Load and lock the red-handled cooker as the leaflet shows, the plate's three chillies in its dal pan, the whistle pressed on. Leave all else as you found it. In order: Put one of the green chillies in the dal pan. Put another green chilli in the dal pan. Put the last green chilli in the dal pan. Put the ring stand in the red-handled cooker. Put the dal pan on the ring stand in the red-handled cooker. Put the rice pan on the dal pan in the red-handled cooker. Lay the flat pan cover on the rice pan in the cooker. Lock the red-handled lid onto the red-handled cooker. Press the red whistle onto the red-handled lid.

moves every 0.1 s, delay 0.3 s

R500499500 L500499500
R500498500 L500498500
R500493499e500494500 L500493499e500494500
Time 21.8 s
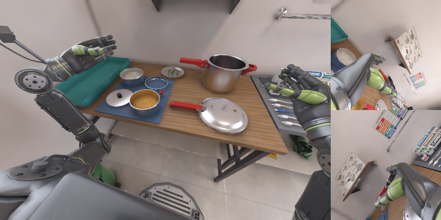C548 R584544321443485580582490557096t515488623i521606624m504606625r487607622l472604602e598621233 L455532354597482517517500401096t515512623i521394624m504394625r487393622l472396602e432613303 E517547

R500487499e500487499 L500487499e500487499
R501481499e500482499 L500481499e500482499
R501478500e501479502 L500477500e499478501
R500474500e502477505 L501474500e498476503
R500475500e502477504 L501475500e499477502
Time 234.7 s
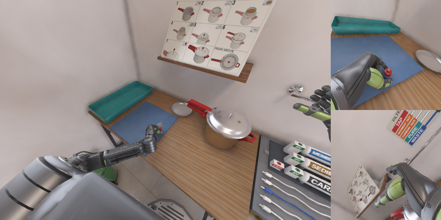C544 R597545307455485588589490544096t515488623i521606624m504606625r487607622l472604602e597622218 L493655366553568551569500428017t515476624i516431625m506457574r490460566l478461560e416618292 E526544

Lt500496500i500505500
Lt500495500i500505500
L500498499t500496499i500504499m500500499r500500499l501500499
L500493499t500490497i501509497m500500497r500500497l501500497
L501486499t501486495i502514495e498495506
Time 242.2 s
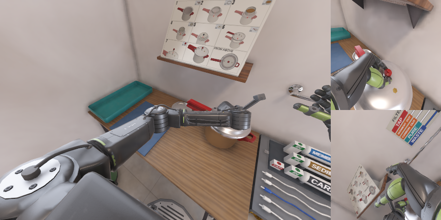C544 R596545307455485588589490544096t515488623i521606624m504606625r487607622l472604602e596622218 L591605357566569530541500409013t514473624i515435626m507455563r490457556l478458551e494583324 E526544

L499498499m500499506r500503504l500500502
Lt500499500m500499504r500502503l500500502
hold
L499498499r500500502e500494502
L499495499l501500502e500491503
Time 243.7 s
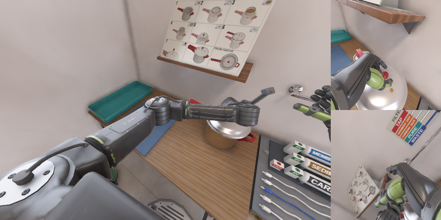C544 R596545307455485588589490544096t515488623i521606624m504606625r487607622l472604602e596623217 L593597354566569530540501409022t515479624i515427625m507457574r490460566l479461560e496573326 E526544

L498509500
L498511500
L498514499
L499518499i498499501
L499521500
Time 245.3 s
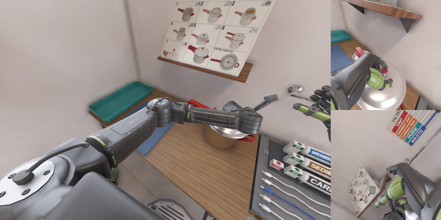C544 R597545307455485588589490544096t515488623i521606624m504606625r487607622l472604602e596623218 L594599351567567532540503409022t515479624i516427626m507457574r490460566l478461560e498574326 E526544

L494493507e495490505
L492495512i498500499e494496505
L492501513i500500499e493501504
L495509508i501500500
L497512503
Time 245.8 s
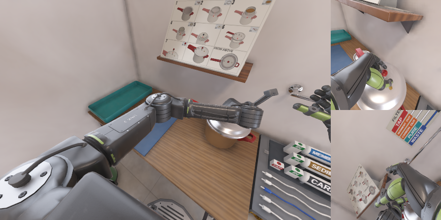C544 R596545307455485588589490544096t515488623i521606624m504606625r487607622l472604602e596622217 L593597353566569530540501409023t515479624i514427626m507457574r490460566l478461560e497570326 E526544

L498513501
L498511500
L499508499
L498504500
L498501500
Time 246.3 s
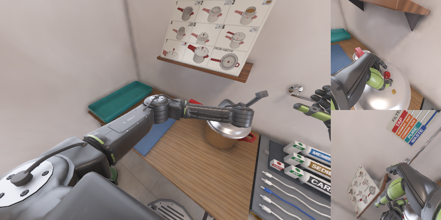C544 R596545307455485588589490544096t515488623i521606624m504606625r487607622l472604602e596622217 L591603357566569530541500409023t515479624i515426626m507457574r490460566l478461560e494572327 E526544

hold
L499499499t500495500i500506500
hold
Lt500495500i500506500
Lt499496500i500507500
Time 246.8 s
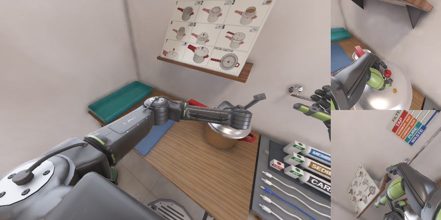C544 R596545307455485588589490544096t515488623i521606624m504606625r487607622l472604602e596622217 L591605357566569530540500409023t515479624i515426626m507457574r490460566l478461560e494574327 E526544

Lt500496500i501506500
Lt500496500i501507500
Lt500499499i500503499
Lt500494499i500507498m500500499r500500499l500500499
Lt501489497i502511496m500500497r500500497l501500497
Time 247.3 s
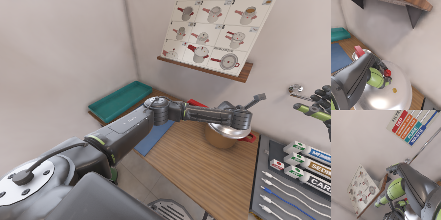C544 R596545307455485588589490544096t515488623i521606624m504606625r487607622l472604602e596622217 L591605356566569530540500409012t515473625i515436626m507457574r490460566l478461560e494574327 E526544

Lt501486497i502513496
Lm500500497r500500497l501499497
Lt501486496i502513496m500500497r500500497l501499497
L498497499m500500497
Lm500500497r500500497l500500498
Lt501487497m500500497r500500497l500500498
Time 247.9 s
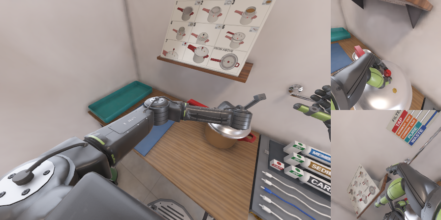C544 R596545307455485588589490544096t515488623i521606624m504606625r487607622l472604602e596622217 L591605356566569530540500409010t515472624i515438625m507456571r490460563l479461556e494574327 E526544

L498496500
L498495500m500500497r500499497l500499498
hold
L498495499
Lt503486496m500499498r500499499l500499499
hold
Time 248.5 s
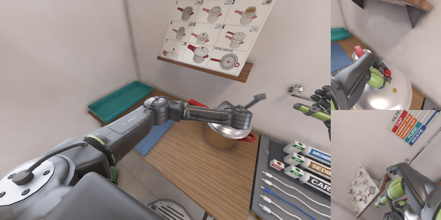C544 R596545307455485588589490544096t515488623i521606624m504606625r487607622l472604602e596622217 L591605356566569530540500409010t514472624i515437625m507456566r490460558l479460553e494574327 E526544

hold
L498497499t502493498i501507498
L498498499t500501500i500501500m500501501
Lt500502500i500498500r500501500
L497497499t500504500i500496500
L496494499t501509500i500489500m500500502r500501502l500501502
L495490498t501514499i500485499r500501506l501502503
L494483497t501508500i500489500m499500506l501502505e497490504
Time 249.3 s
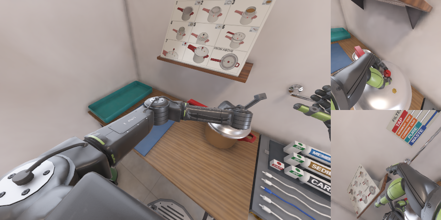C544 R596545307455485588589490544096t515488623i521606624m504606625r487607622l472604602e596622217 L592604356567568530540501409014t514474625i515435626m507456564r490459557l478459551e494574327 E526544

L492479495t500501500i500498500m499500506l500500504e495488505
L484480488t500509500i500490500m500500506r500500502l500500503e490492507
L475484479t500517500i500482500m500500505r500500502e484496509
L467490471l500500502e481500509
L462494466r500500502e480503508
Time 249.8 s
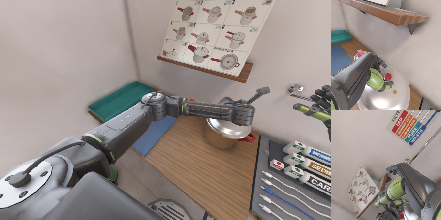C544 R596545307455485588589490544096t515488623i521606624m504606625r487607622l472604602e596623217 L589597355567568530540501409030t515484624i515422626m506456570r491460562l479460556e492570329 E526544

L460496464l500500502e481505507
L461497463r500500502e485505505
L463497465e488506503
L467497468e492504502
L473498474e496492503
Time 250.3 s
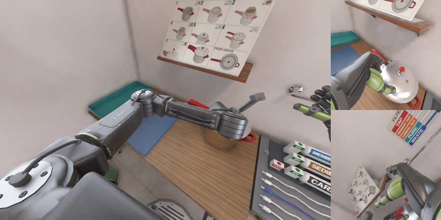C544 R596545307455485588589490544096t515488623i521606624m504606625r487607622l472604602e596622217 L570592338567568530540501409057t515502624i515404626m506456574r491460565l478460559e483570333 E526544

L480499481500500500500e496478506
L488499490e499481503
Le500491501
hold
hold
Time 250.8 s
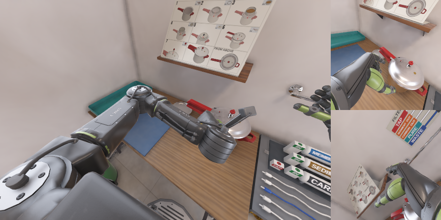C544 R597545307455485588589490544096t515488623i521606624m504606625r487607622l472604602e596623217 L556591325567568530540501408057t515502624i515404626m506456574r491460566l478460559e479567335 E526544

hold
hold
hold
hold
hold
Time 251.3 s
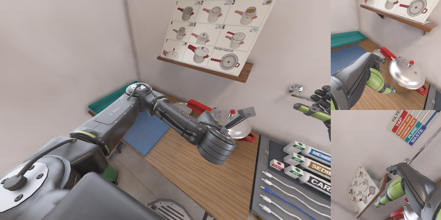C544 R597545307455485588589490544096t515488623i521606624m504606625r487607622l472604602e596622217 L556591324567568530540501409057t515502624i515404626m506456574r491460566l478460559e479565336 E526544

hold
hold
hold
hold
